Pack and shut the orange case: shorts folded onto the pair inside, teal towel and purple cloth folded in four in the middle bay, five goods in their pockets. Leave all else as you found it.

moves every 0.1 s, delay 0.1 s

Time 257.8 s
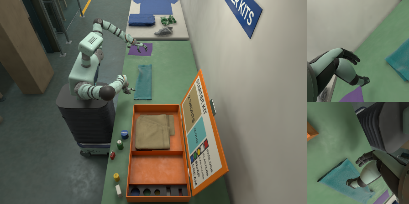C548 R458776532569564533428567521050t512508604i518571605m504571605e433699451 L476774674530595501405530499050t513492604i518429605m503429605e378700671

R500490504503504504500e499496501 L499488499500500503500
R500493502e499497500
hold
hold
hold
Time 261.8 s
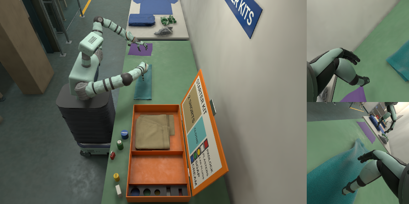C548 R479790596502600500498500600080t512490603i518589604m503589605e453724509 L476770674526596500404526499050t513492604i518429605m503429605e381694667

R500523502
R499514500
hold
hold
R499498499500501500500
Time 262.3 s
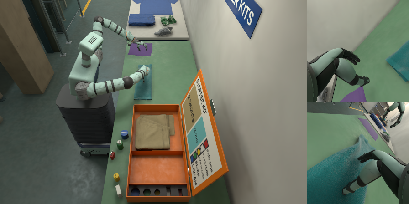C548 R480799597500600500499500600080t512490603i518589604m503589605e453733511 L476770674526596500404526499050t513492604i518429605m503429605e381694667

hold
hold
R498499499
R498502499
R499506499
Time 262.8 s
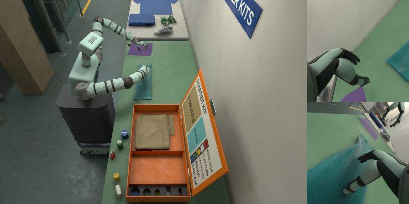C548 R479800598500600500499500600080t512490603i518589604m503589605e453733511 L476770674526596500404526499050t513492604i518429605m503429605e381694667

R499508499
R499507498
R499504498
R499503499
R499503499
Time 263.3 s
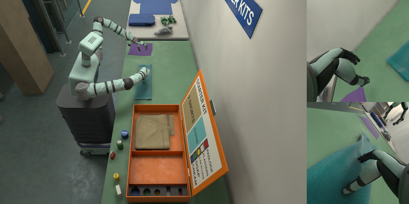C548 R480804597500600500499500600080t512490603i518589604m504590605e453736511 L476770674526596500404526499050t513492604i518429605m503429605e381694667

hold
Rt501500500
R499502499
Ri499501500
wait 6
Rt500508502i500493501m500496500
Rt500510501i500492501m500494500
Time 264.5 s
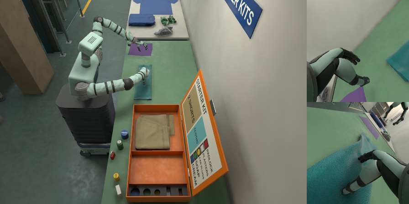C548 R480804598500600501499499600080t513489603i518589604m504590605e453737511 L476770674526596500404526499050t513492604i518429605m503429605e381694667

Ri500492501
Rt500508501i500492501m500493501
Rt500508501i500492501m500493501
Rt500507501
Ri500493500m500494500
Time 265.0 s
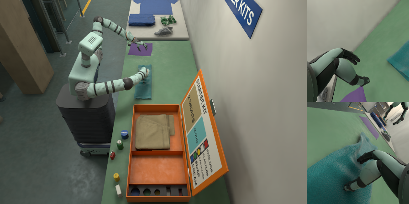C548 R480804598500600501499499600072t512497604i518581605m504583605e453737511 L476770674526596500404526499050t513492604i518429605m503429605e381694667

Rt500506500i500494500m500494500
Rt500506500i500494500
Ri500493500m500494500
Rt501507500m500494500
Ri500493501m500495501
